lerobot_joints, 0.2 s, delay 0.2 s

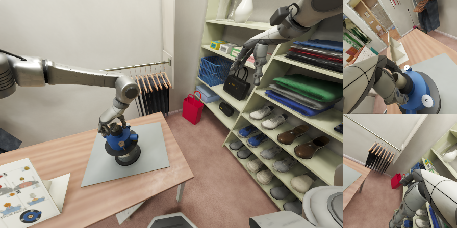R joints 64 84 -17 113 -94 100 -138, 499 -324 527, 0 0 -100, 100 0 0, 104, tips 9 -10 133, 25 112 135, 7 113 135, -11 113 131. L joints 99 48 -104 94 -80 102 -8, 539 213 258, 0 0 -100, 38 -92 0, 60, tips 12 -13 134, 26 -89 136, 7 -89 136, -11 -44 71. Torso joints 765. Base. Camera 138 -13 699, 73 -10 -68, -13 -99 0
{"right_j1.pos": 63.6, "right_j2.pos": 84.4, "right_j3.pos": -17.0, "right_j4.pos": 112.6, "right_j5.pos": -93.6, "right_j6.pos": 99.8, "right_j7.pos": -138.0, "right_grip.pos": 100, "right_thumb_x.pos": 8.8, "right_thumb_y.pos": -10.0, "right_thumb_z.pos": 133.1, "right_index_x.pos": 24.9, "right_index_y.pos": 112.2, "right_index_z.pos": 134.9, "right_middle_x.pos": 6.5, "right_middle_y.pos": 112.7, "right_middle_z.pos": 135.3, "right_ring_x.pos": -11.4, "right_ring_y.pos": 113.1, "right_ring_z.pos": 131.3, "left_j1.pos": 98.8, "left_j2.pos": 48.2, "left_j3.pos": -104.1, "left_j4.pos": 93.7, "left_j5.pos": -79.8, "left_j6.pos": 101.7, "left_j7.pos": -8.2, "left_grip.pos": 58, "left_thumb_x.pos": 12.4, "left_thumb_y.pos": -12.7, "left_thumb_z.pos": 134.1, "left_index_x.pos": 25.6, "left_index_y.pos": -89.3, "left_index_z.pos": 135.7, "left_middle_x.pos": 6.9, "left_middle_y.pos": -88.6, "left_middle_z.pos": 135.9, "left_ring_x.pos": -10.7, "left_ring_y.pos": -43.6, "left_ring_z.pos": 70.9, "t1.pos": 765.1, "forward.pos": 0.0, "left.pos": 0.0, "turn_left.pos": 0.0}

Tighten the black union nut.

{"right_j1.pos": 63.7, "right_j2.pos": 84.4, "right_j3.pos": -17.0, "right_j4.pos": 112.6, "right_j5.pos": -93.6, "right_j6.pos": 99.8, "right_j7.pos": -138.0, "right_grip.pos": 100, "right_thumb_x.pos": 8.8, "right_thumb_y.pos": -9.9, "right_thumb_z.pos": 133.1, "right_index_x.pos": 24.9, "right_index_y.pos": 112.2, "right_index_z.pos": 134.9, "right_middle_x.pos": 6.5, "right_middle_y.pos": 112.7, "right_middle_z.pos": 135.4, "right_ring_x.pos": -11.4, "right_ring_y.pos": 113.1, "right_ring_z.pos": 131.4, "left_j1.pos": 101.0, "left_j2.pos": 50.2, "left_j3.pos": -103.9, "left_j4.pos": 103.4, "left_j5.pos": -92.0, "left_j6.pos": 97.7, "left_j7.pos": -24.7, "left_grip.pos": 35, "left_thumb_x.pos": 13.9, "left_thumb_y.pos": -31.2, "left_thumb_z.pos": 131.2, "left_index_x.pos": 25.1, "left_index_y.pos": -77.6, "left_index_z.pos": 134.4, "left_middle_x.pos": 6.7, "left_middle_y.pos": -76.3, "left_middle_z.pos": 133.0, "left_ring_x.pos": -10.7, "left_ring_y.pos": -43.0, "left_ring_z.pos": 70.2, "t1.pos": 765.1, "forward.pos": 0.0, "left.pos": -0.1, "turn_left.pos": 0.0}
